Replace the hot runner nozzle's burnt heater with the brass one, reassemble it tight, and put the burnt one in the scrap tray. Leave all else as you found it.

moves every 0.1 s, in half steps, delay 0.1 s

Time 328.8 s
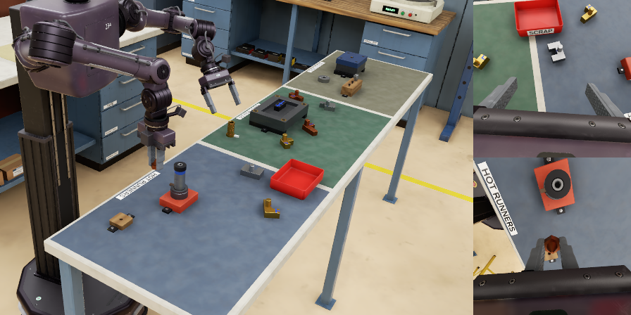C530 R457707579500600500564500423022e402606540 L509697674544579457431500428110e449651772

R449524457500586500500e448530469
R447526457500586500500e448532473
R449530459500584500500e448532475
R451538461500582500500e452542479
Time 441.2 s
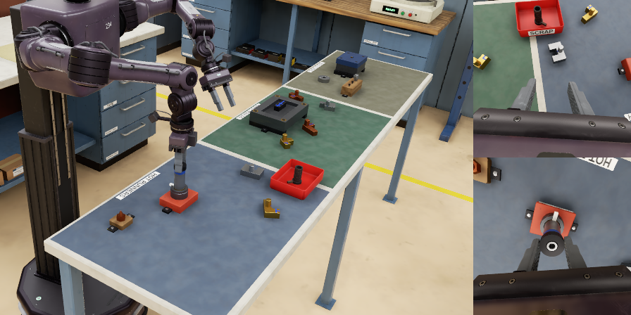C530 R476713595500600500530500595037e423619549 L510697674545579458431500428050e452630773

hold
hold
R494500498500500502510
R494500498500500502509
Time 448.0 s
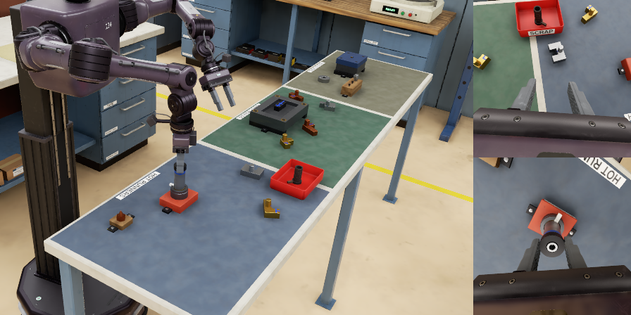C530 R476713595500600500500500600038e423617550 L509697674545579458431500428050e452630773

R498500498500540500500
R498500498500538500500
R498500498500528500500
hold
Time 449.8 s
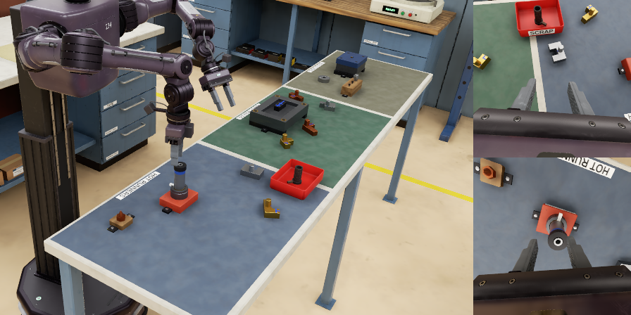C530 R471704591500600500503500600046e416609547 L510697674545579458431500428050e452631773

R447502457502432500500e452492469
R449504457500432500500e452494471
R449508459498432500500
R447510459500432500500
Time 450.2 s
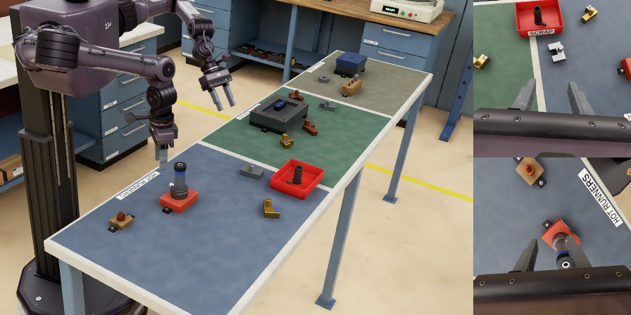C530 R460705582500600500453500589046e405608540 L509697674545579458431501428050e452630773

R449510459500432500500
R449512459500432500500
R447518457498430500500
R447524459498430500500
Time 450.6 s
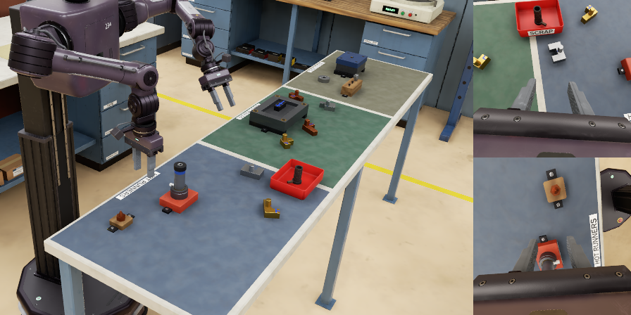C530 R449708573500600500415500553046e392610534 L509697674545579458431500428050e452630773

R451532461500432500500
R453542461500436500500e450540481
R458552467500446500500e460552483
R468560478500460500500e474552488
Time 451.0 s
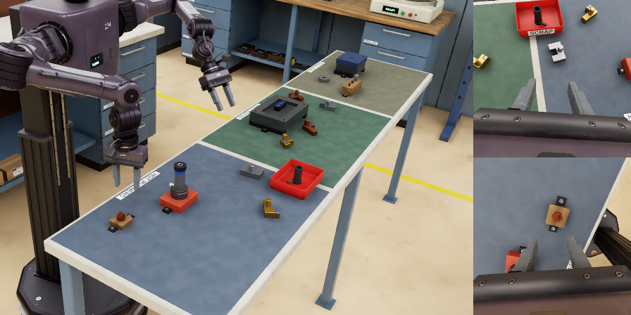C530 R439717564500600500400500509046e381619530 L509697674545579458431501428050e452630773

R482554486498476500500e494540494
R492540494498490500500e500532496
R498520500e502520498
R498506502
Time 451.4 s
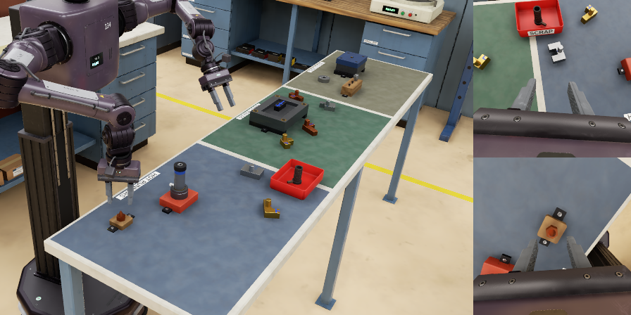C530 R437727562500600500400500498046e379626529 L510697674545579458431501428050e452630773

hold
hold
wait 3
R500498502
hold
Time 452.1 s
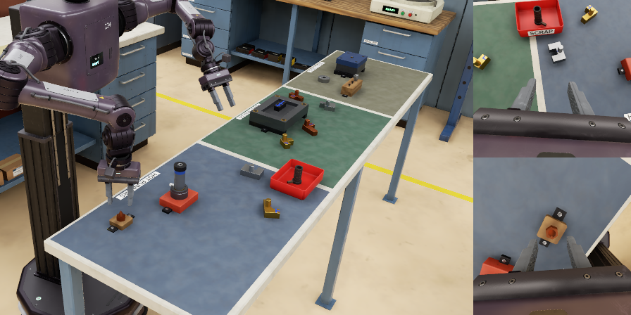C530 R437727563500600500400500498046e379626529 L509697674545579458431501428050e452630773

hold
hold
R498520502
R498540502500498500500
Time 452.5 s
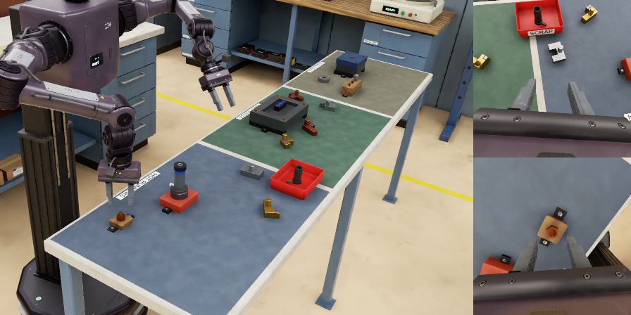C530 R437728563500600500400500498046e380627529 L509697674545579458431501428050e452630773

R496550502e516526500
R498548500e512528500
R498540502
R498524500
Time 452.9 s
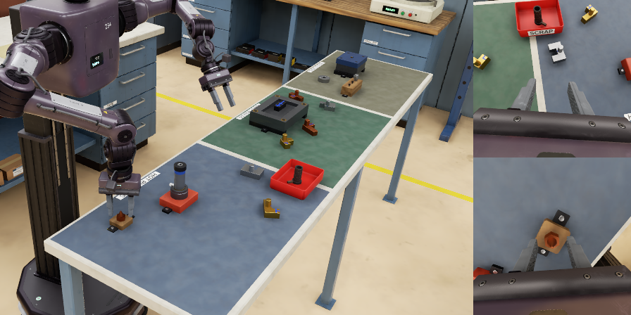C530 R437739563500600500400500497046e383632529 L510697674545579458431501428050e452630773

R498512500
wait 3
R498498502500500500460
R498498502500500500460
R498498500500500500460
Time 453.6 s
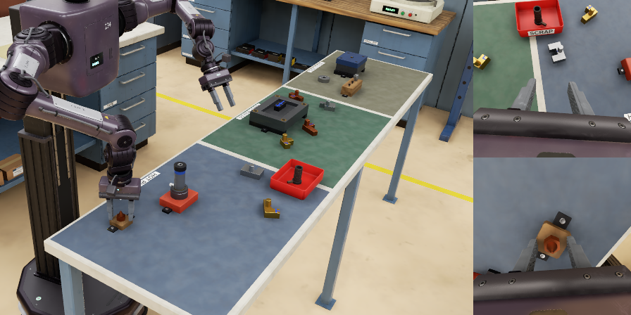C530 R437741563500600500400500497046e384632530 L509697674545579458431501428050e452630773

R498498500
R498498500500500498460
R498498500500500498471
R498500500500500500500
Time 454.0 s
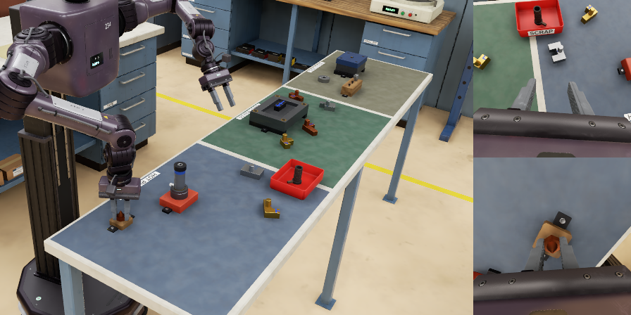C530 R437740563500600500400500497022e383632529 L509697674545579458431501428050e452630773

hold
R500488502
R500468502
R502442504500490500500
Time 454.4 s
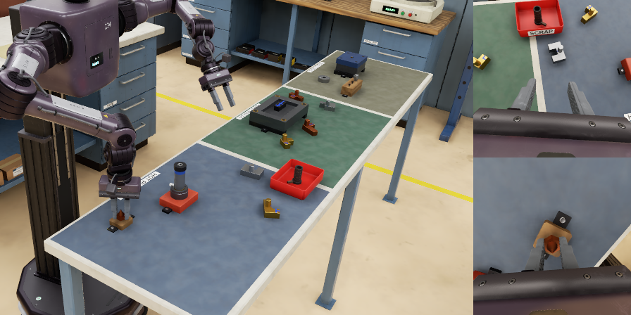C530 R437737563500600500400500497022e382631529 L510697674545579458431501428050e452630773

R506422508500476500500
R514416514500458500500
R524420522500436502500e524464504
R530432526500420502500e536462507
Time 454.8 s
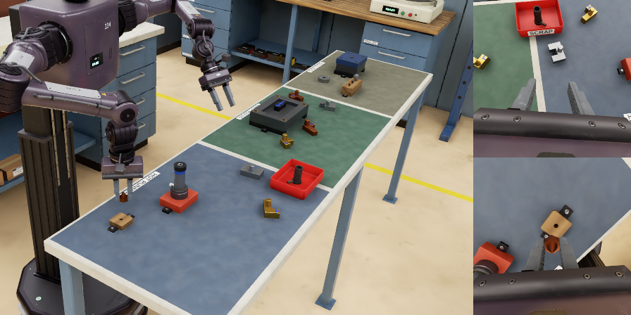C530 R440720566500600500406500466022e382625530 L509697674545579458431501428050e452630773

R534446527500412500500e544468513
R534458529500410500500e544472513
R532468528500410500500e546476515
R532474530500410500500e544476515
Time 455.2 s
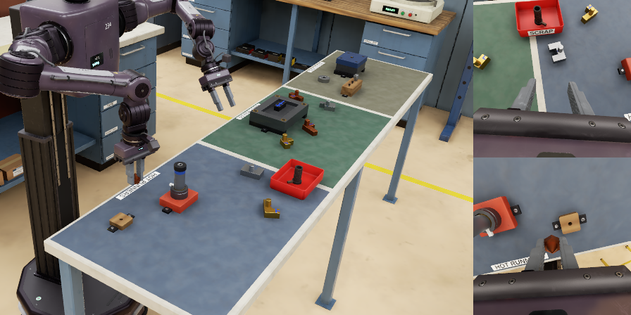C530 R448711572499600500449499414022e391619532 L510697674545579458431501428050e452630773

R534478531502410500500e548462523
R534482529502410500500e548462527
R534482527500410498500e542470525
R532484528500408498500e540476525
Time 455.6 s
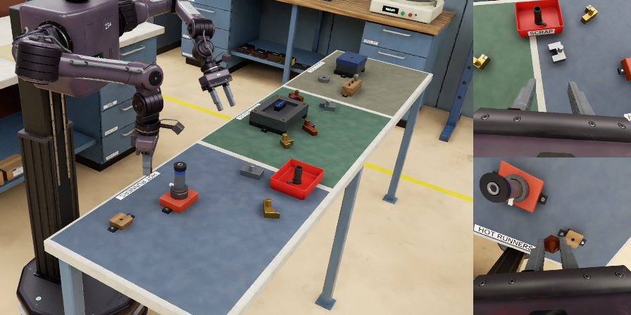C530 R456706578499600500515500401022e401612537 L510697674545579458431501428050e452630773

R532486528500408500500e542478527
R532488528500410500500e542480529
R532488528500410500500e540480531
R534488529500408500500e538484529
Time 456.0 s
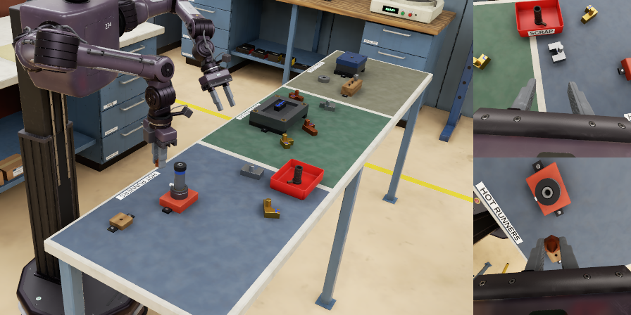C530 R464704585499600500575500433022e409607543 L510697674545579458431501428050e452630773

R534490529502408500500e538490529
R532492528502410500500
R532494526500412498500
R528496524500418498500
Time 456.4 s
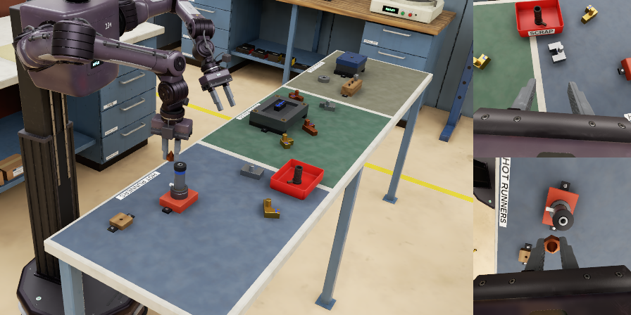C530 R472702591500600500600500496022e417604550 L510697674545579458431501428050e452630773

R524500520500430500500
R518506516500446500500
R510512510500464500500
R504512504500482498500
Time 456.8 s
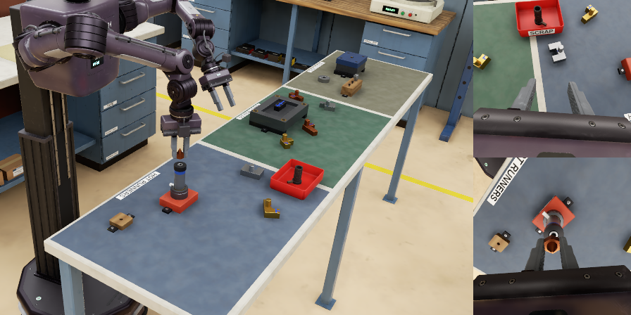C530 R476704595499600499593501537022e422603555 L510697674545579458431500428050e452630773

R500504500500494498500
hold
hold
hold
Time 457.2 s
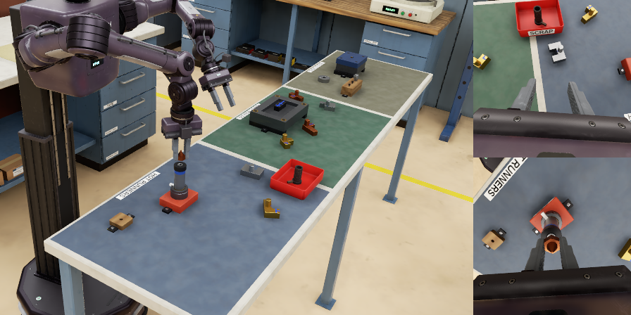C530 R476705595500600499592500540022e422603555 L510697674545579458431500428050e452630773

hold
hold
R496498496
hold
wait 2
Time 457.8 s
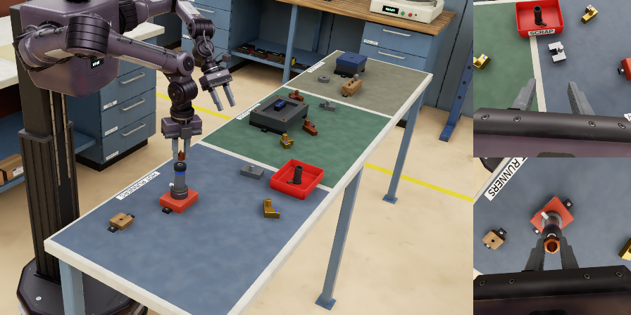C530 R476704595500600499592500540022e422603555 L510697674545579458431500428050e452630773

R496506500
R496512500
R496514498
R498512498
R498510500
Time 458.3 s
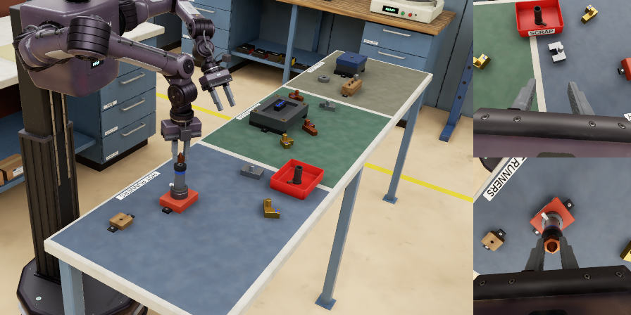C530 R476707595500600499592500540022e422604555 L510697674545579458431500428050e452630773

R496508500
hold
R496502500
hold
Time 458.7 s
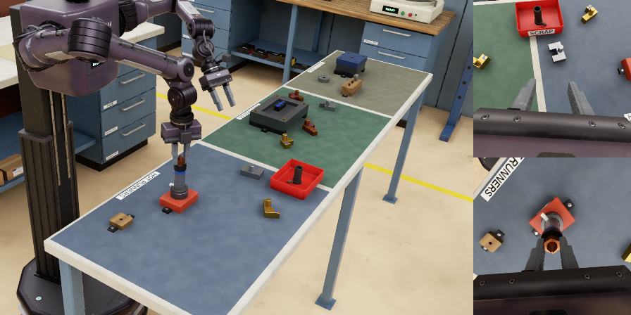C530 R476708595500600499592500540022e423605555 L510697674545579458431500428050e452630773

hold
R496502500502542500500
R496502500502586500500
R496502500500602500500e504522494
R496502500500604500500
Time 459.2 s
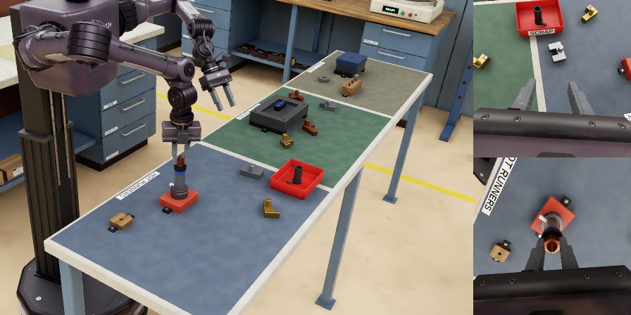C530 R476708595500600499600500500022e423608553 L510697674545579458431500428050e452630773

R498502500502606500500
R498502500502604500500
R498502500500604500500
R498502500500606500500e502520494
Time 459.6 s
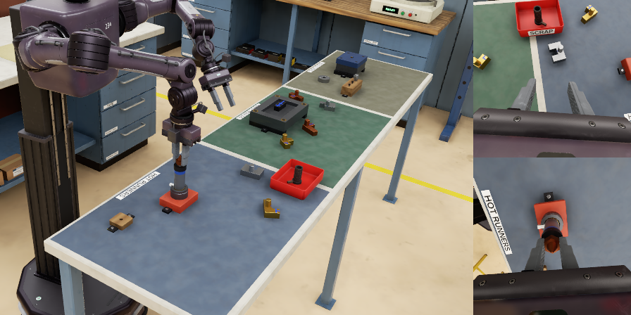C530 R476708595500600500571500430022e423613551 L509697674545579458431500428050e452630773

R498502500500606498500e500500500
R498502500500600500500
R498502500500576500500
R498502500500550498500e502504500
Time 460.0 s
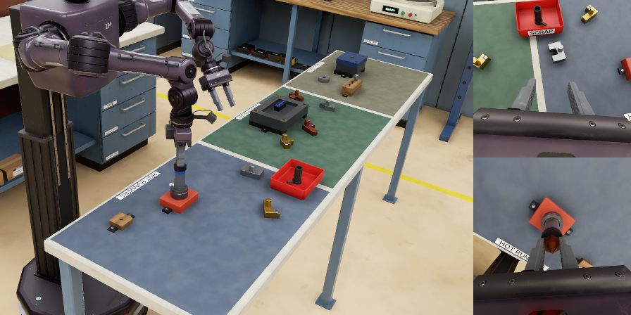C530 R476709595499600500504500400022e423615551 L509697674545579458431500428050e452630773

R498502500500538498500e502492504
R498502498500534500500e502488506
R498502498500534500500
R498502498500536498500
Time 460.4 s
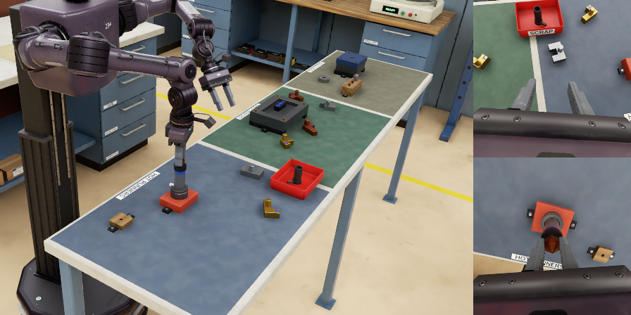C530 R476709595499600500476500403022e423613551 L509697674545579458431500428050e452630773

R498502498500536498500
R498502498500534500500 L498498498
R498502498500534500500
R498502498500536498500e502500502
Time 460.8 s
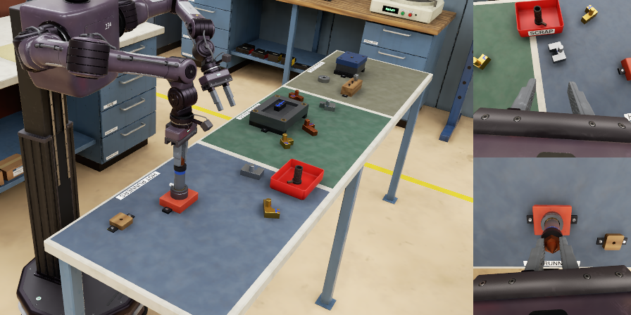C530 R476709595499600500452500412022e422615550 L510697674545579458431500428050e452630773

R498502498500536500500
R498502498500534500500e504492506
R498502498500534498500
R498502498500534500500
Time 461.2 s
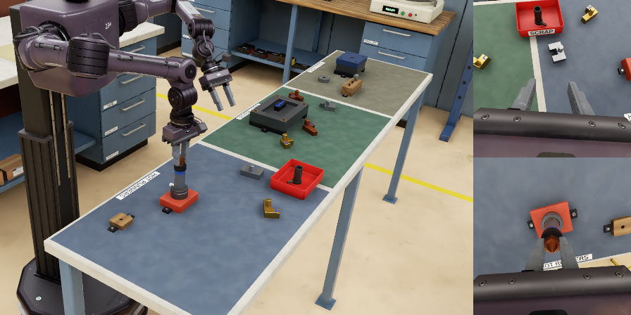C530 R476709595500600500431500428022e422613551 L510697674545579458431500428050e452630773

R498502498500536500500
R498502498500536498500
R498502498500534500500e502506500
R498502498500540500500e504498504
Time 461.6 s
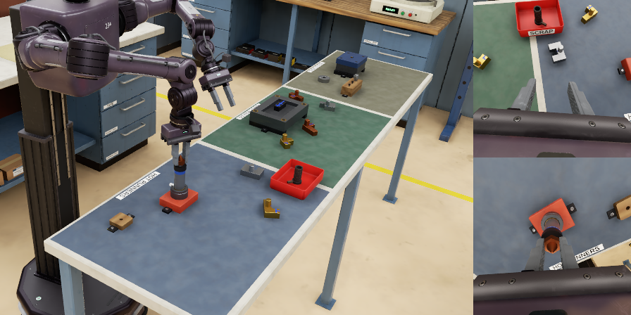C530 R476709595500600500414500448022e422615550 L510697674545579458431500428050e452630773

R498502498500564500500e502492504
R498502498500590500500
R498502498500602500500e502502502
R498502498500598500500e504494506
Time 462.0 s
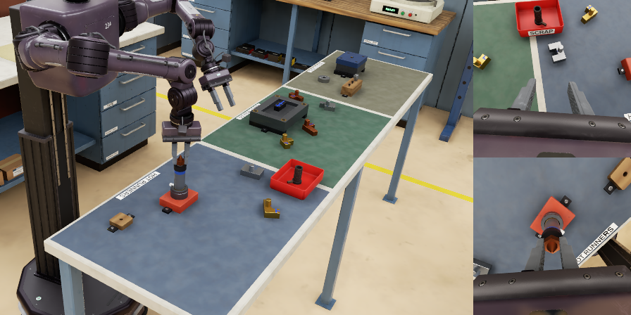C530 R476709595500600500400500500022e422614550 L510697674545579458431500428050e452630773

R498502498500574500500
R496502498500550500500
R496502498500538500500
R496502498500536500500e504494506
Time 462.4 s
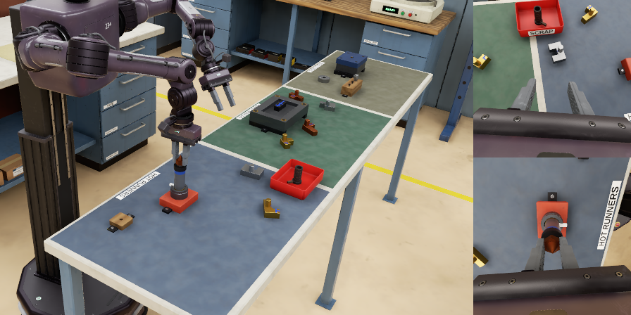C530 R476709595500600500412500548022e422615550 L510697674545579458431500428050e452630773

R496502498500536500500e504486508
R496502498500538500500
R496502498500562500500
R496502498500590500500e504506502
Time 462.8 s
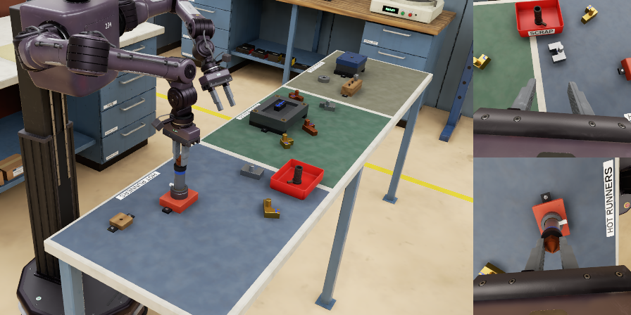C530 R476709595500600500431500572022e422614550 L510697674545579458431500428050e452630773

R496502498500602500500e504496506
R496502498500604500500
R496502498500604500500
R496502498500598500500e504518498
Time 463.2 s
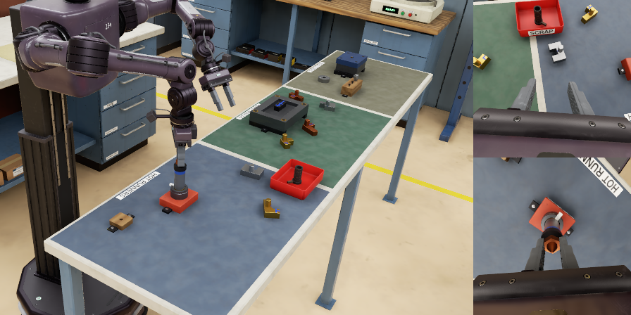C530 R476709595500600500500500600022e422616550 L510697674545579458431500428050e452630773

R496502498500560500500
R496502500500522500500
hold
hold
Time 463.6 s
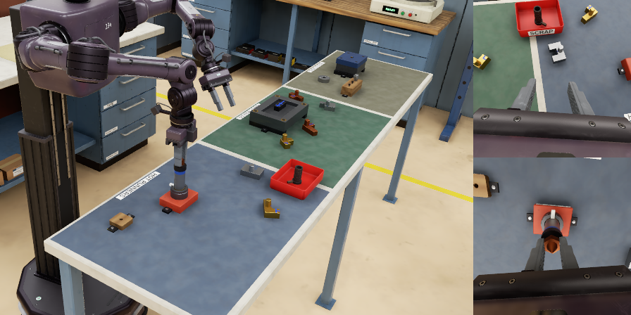C530 R476709595500600500536500593022e422616550 L510697674545579458431500428050e452630773

R498498498
hold
hold
hold
R498498500500500500511
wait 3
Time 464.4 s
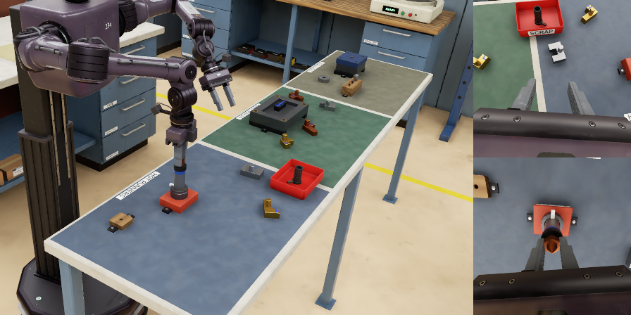C530 R476709595500600500536500593029e422616550 L510697674545579458431500428050e452630773

hold
R496500498
R496500498500498500500
R496500498500464500500
R496500500500420500500
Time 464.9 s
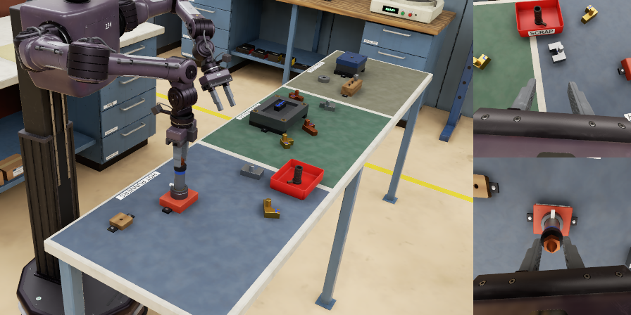C530 R476709595500600500532500595033e422616550 L510697674545579458431500428050e452630773

R496500500500398500500e504480510
R496498498500394500500
R498496500500394500500
R498496500500394500500e504478512
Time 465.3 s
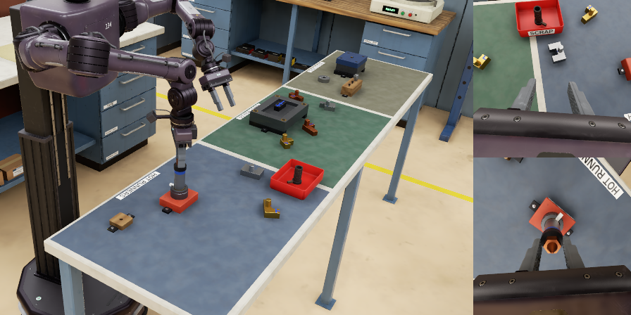C530 R476709595500600500458500591033e422612551 L510697674545579458431500428050e452630773

R496496498500394500500
R496498498500394500500e502476512
R496500500500394500500
R498498500500394500500
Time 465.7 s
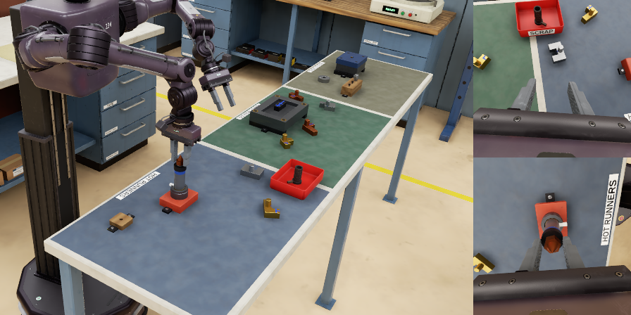C530 R476708595500600500406500533033e423606554 L510697674545579458431500428050e452630773

R498498498500394500500e502474516
R496498498500394500500
R496498500500394500500e502496504
R498500500502396500500
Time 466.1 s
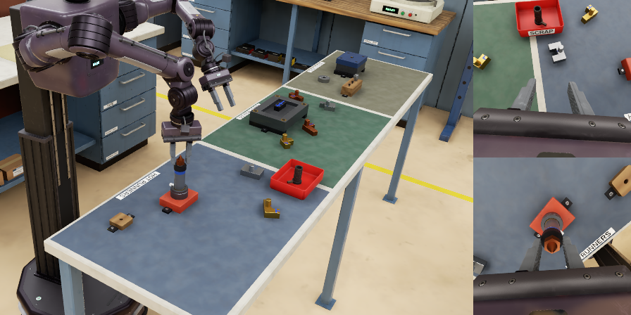C530 R476708595500600500411499454033e423603556 L510697674545579458431500428050e452630773

R498500498502396500500e502502500
R498498498500394498500
R496500498500394498500e502504500
R496498500500394500500
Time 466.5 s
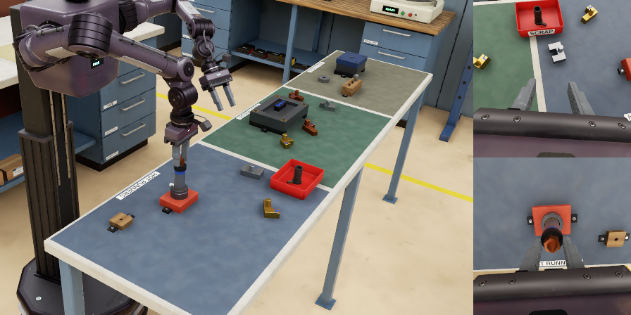C530 R476708595500600500471500404033e423602556 L510697674545579458431500428050e452630773

R498498498500394500500e504506500
R498498498500394500500
R496500498500394500500e504506502
R498500500500394500500
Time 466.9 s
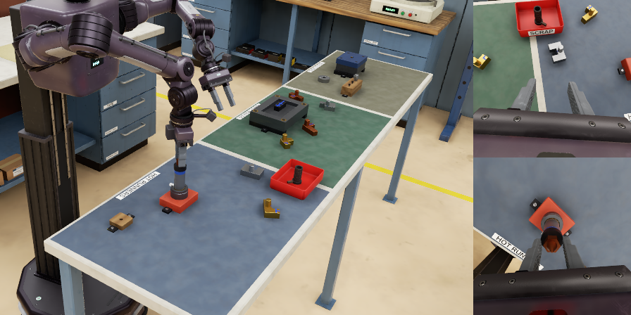C530 R476708595500600500549500413033e423602556 L510697674545579458431500428050e452630773

R498500500502394500500e502504500
R498498500500394500500e502502500
R496498498500394500500e502508498
R496498498500396500500
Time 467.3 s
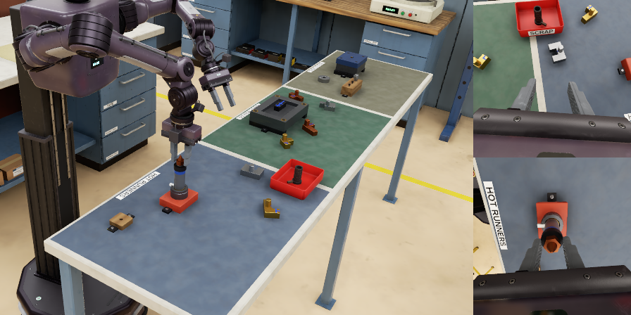C530 R476708595500600499597500474033e423602556 L510697674545579458431500428050e452630773

R498500498500430500500
R498498500500472500500
hold
hold
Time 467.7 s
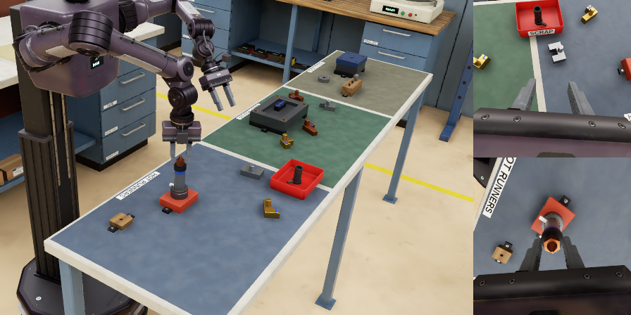C530 R476708595500600500599500516033e423601557 L510697674545579458431500428050e452631773

R496500498500502500467
hold
hold
hold
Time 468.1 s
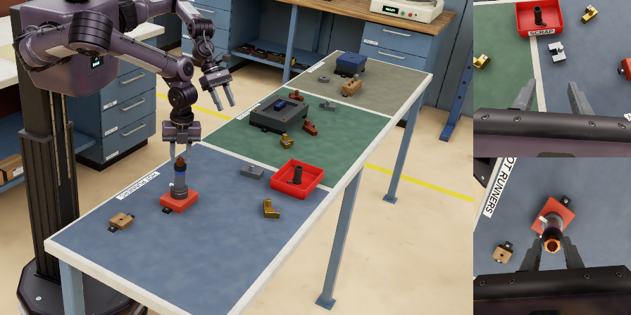C530 R476708595500600500599500515023e423601557 L510697674545579458431500428050e452631773

hold
hold
R498498500500502500500
R498498500500536500500
R498498500500578498500
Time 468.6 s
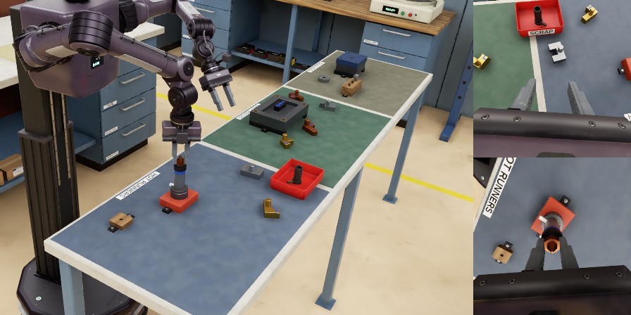C530 R476708595499600499599501511022e423602557 L510697674545579458431500428050e452631773

R498498500500600498500
R498498500500604500500
R498498500500606500500
R498498500500606498500
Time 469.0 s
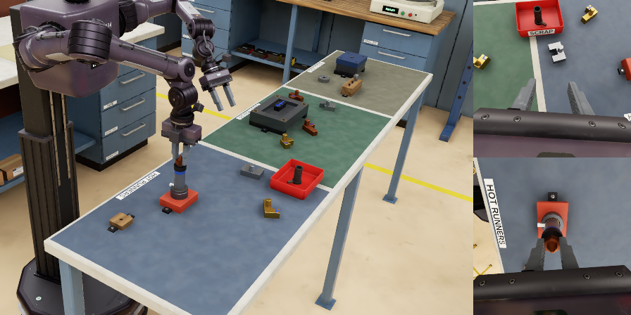C530 R476708595499600500581501441022e423608553 L510697674545579458431500428050e452631773

R498498500500606498500e502520492
R498498500500604500500
R498498500500582500500
R498498500500552500500
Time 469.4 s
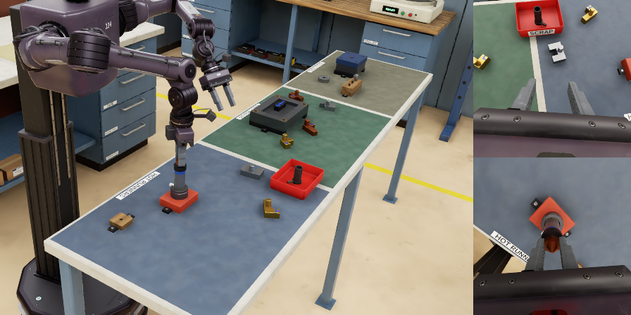C530 R476708595499600500516500401022e422612551 L510697674545579458431500428050e452630773

R498498498500538500500
R498498498500536500500
R498498498500534500500
R498498500500534500500
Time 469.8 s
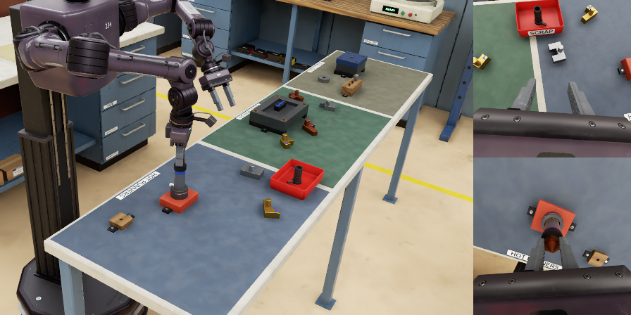C530 R476708595499600501486500401022e422614550 L510697674545579458431500428050e452630773

R498498500500534500500e504502504
R498498498500488500500
hold
R498498498500490500500
